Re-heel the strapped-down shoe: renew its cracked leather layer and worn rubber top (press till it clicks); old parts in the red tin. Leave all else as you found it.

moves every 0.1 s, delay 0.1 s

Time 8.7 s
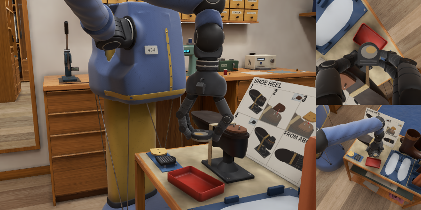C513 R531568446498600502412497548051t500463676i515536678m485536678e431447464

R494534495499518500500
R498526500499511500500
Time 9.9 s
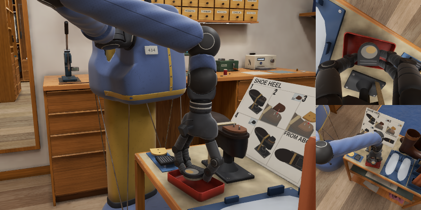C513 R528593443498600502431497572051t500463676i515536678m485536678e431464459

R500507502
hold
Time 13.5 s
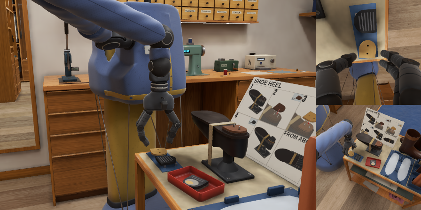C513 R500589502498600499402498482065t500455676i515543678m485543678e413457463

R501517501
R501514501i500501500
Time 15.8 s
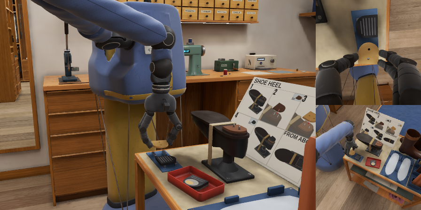C513 R502587498498600499402498481053t500462676i515537678m485537678e414458463

R525452472500497500500e501475508
R532454471500496500500e510476506
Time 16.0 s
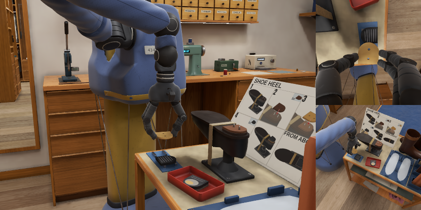C513 R507576492498600499402498478053t500462676i515537678m485537678e413451465

R537459472500496501500e521478503
R543464473500496500500e530481502
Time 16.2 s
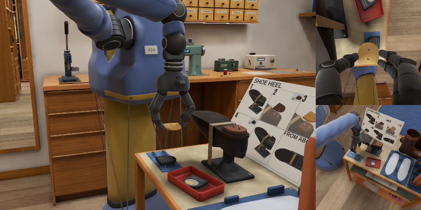C513 R514567485498600499403498475053t500462676i515537678m485537678e415446467

R547470474500495500500e536483501
R550476474499496500500e542486501
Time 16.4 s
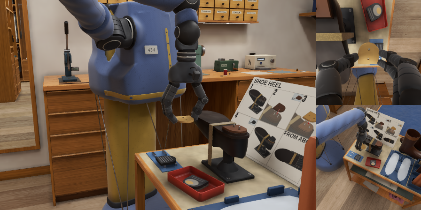C513 R524560479498600500404498472053t500462676i515537678m485537678e422441467

R552482474499497500500e545490500
R551488475499497499500e545495500
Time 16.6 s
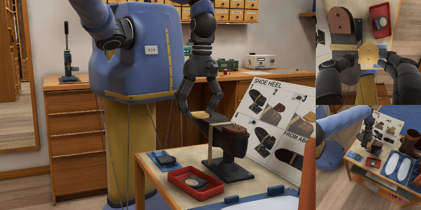C513 R535555473497600500405497469053t500462676i515537678m485537678e431437467

R547493477499497499500
R539499484
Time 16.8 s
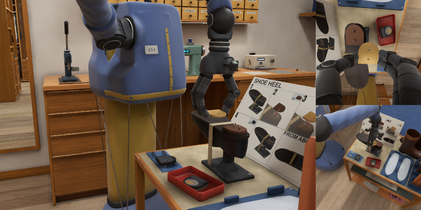C513 R546553467497600500406498467053t500462676i515537678m485537678e442435468

R529504492
R517506498
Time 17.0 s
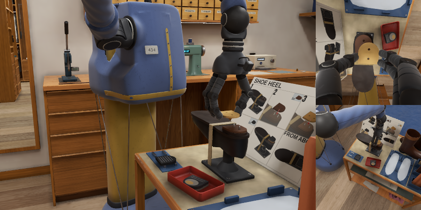C513 R554553464497600500406498466053t500462676i515537678m485537678e450435468

R507502501
hold
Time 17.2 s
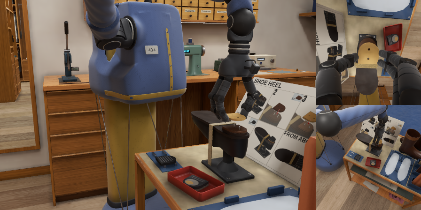C513 R557555463497600500406497466053t500462676i515537678m485537678e455436468

hold
hold
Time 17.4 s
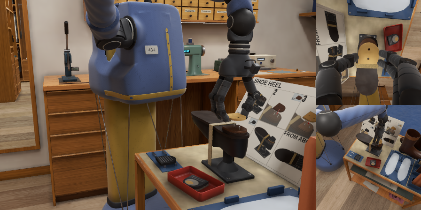C513 R557555463498600499406498466053t500462676i515537678m485537678e455436467

R501505499
R502510497
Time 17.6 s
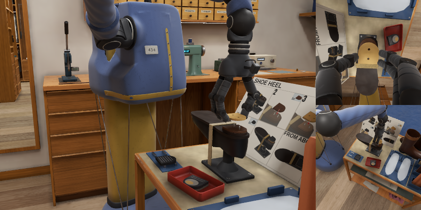C513 R557555463498600499406498466053t500462676i515537678m485537678e455436467

R502510498500501500500
R501507499
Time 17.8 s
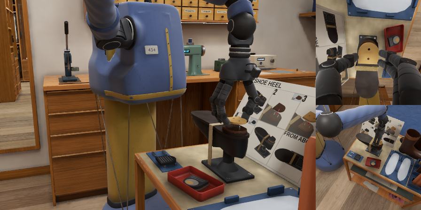C513 R558558462498600499406498467053t500462676i515537678m485537678e456438467

R500505501
R500504502
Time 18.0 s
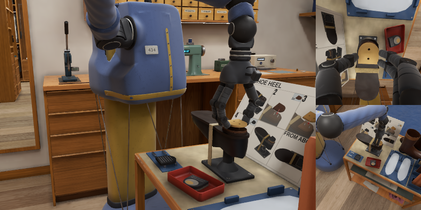C513 R558560462498600499406498467053t500462676i515537678m485537678e456439466

R500505502
R500505501
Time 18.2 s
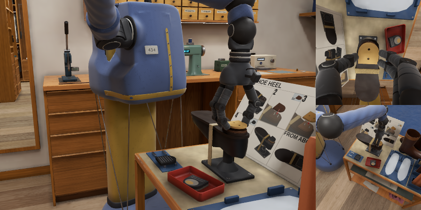C513 R558561462498600499406498467053t500462676i515537678m485537678e456440466

R500503501
hold
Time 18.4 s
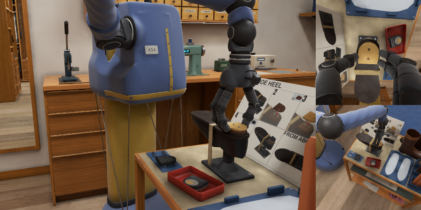C513 R558562462498600499406498467053t500462676i515537678m485537678e456441466

hold
Rt500511497i500491498m500492498
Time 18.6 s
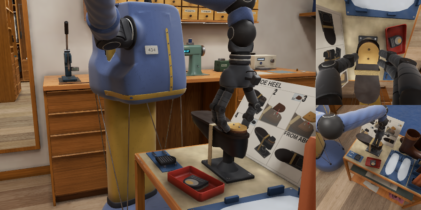C513 R558562462498600499406498467053t500462676i515537678m485537678e456441466

Rt500504499i500497499m500497499
Rt500499500i500501500m500501500
Rt500498500i500502500m500502500
Rt500497500i500503500m500503500
Rt500496500i500504500m500504500
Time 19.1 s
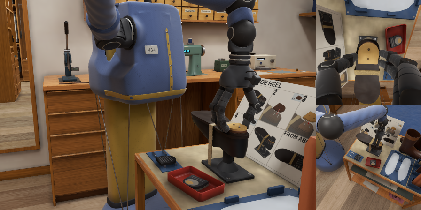C513 R558562462498600499406498467057t500460677i515539678m485539678e456441466

Rt500496500i500505500m500504500
Ri500503500
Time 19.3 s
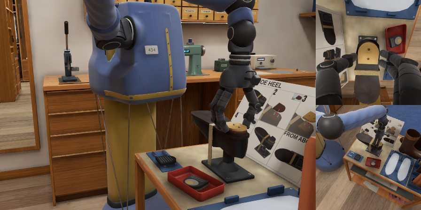C513 R558562462498600499406498467061t500457676i515541678m485541678e456441466

hold
hold
R500496501
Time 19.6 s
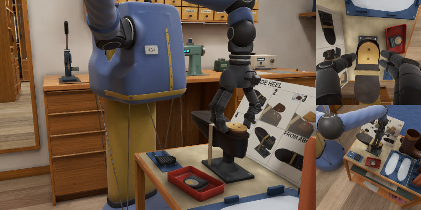C513 R558562462498600499406498467065t500456676i515543678m485543678e456441466

R499486502e498492503
R495476504
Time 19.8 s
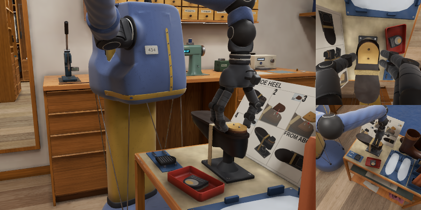C513 R558561462498600499406498467065t500455676i515543678m485543678e456441466

R482478511500505500500
R468486517500511500500
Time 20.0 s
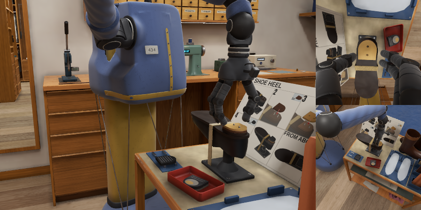C513 R556556463498600499405498468065t500455676i515543678m485543678e455437467

R458496519500521500500
R453504519500531500500e455512496
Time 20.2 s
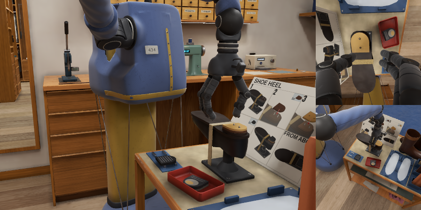C513 R548554467499600499402499479065t500455676i515543678m485543678e447437467

R453512518501538501500e456516496
R456517517501541501500e458520496
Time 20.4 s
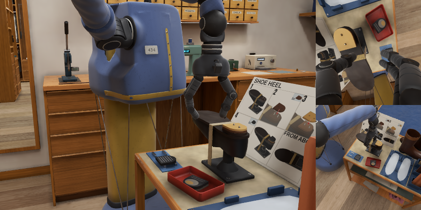C513 R537556471499600499400499505065t500455676i515543678m485543678e436439466

R458522515501543501500e460524496
R460525513501544501500e462527496
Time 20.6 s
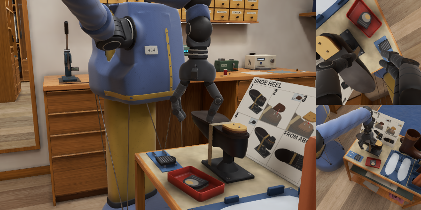C513 R527560474499600500407499537065t500455676i515543678m485543678e427443466

R462531511500543501500e466527497
R464537509500541501500e469529498
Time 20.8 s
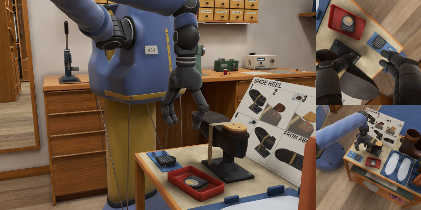C513 R519566476499600501424499565065t500455676i515543678m485543678e419448465

R471538506501535501500e475529498
R478536504501527501500
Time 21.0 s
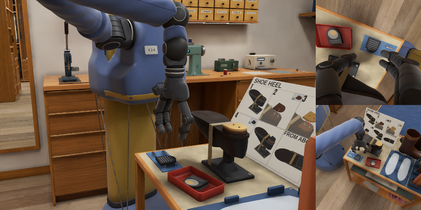C513 R511575478499600502447498585065t500455676i515543678m485543678e412454465

R485528503500517501500
R490519504500508500500
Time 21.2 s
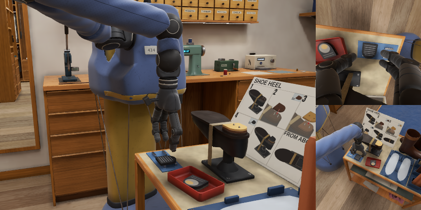C513 R507583478499600503464497593065t500455676i515543678m485543678e408460464

R495508503500503500500
R498501502
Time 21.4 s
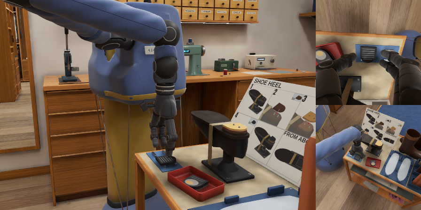C513 R505587479499600503468497595065t500455676i515543678m485543678e406463464

hold
hold
R501509501t500499500i500502500m500501500
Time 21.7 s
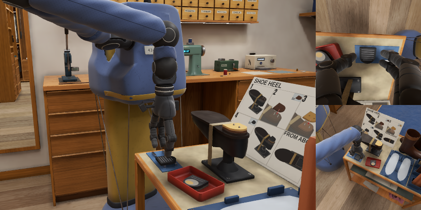C513 R505587479499600503468497595065t500455676i515543678m485543678e406464464

R500518501
R500520501
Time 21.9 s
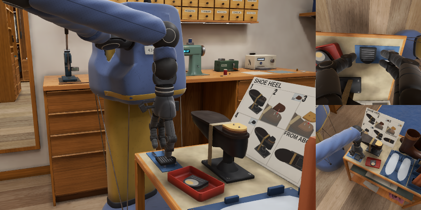C513 R505589479499600503468497595065t500455676i515543678m485543678e406465463

R500515501m500501500e502507498
R500511502
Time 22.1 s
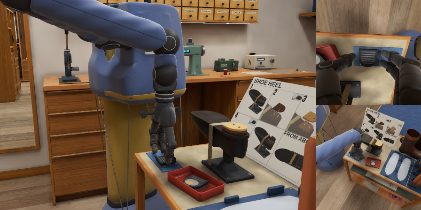C513 R505593479499600503468497595067t500455676i515544678m485543678e407467462

R500506502
R500502501
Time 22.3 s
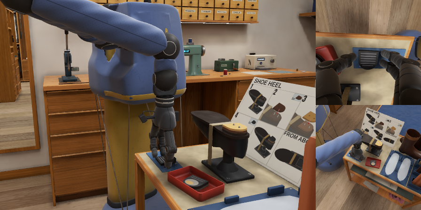C513 R505596479499600503468497595067t500455676i515544678m485544678e408468462

hold
hold
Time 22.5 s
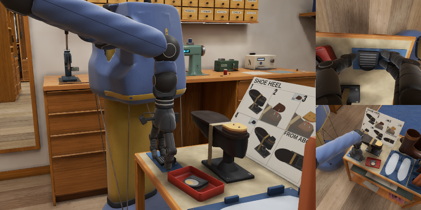C513 R505597479499600503468497595067t500455676i515544678m485544678e408468462

hold
Rt500505500i500495500m500495500
hold
Rt500505500i500495500m500495500
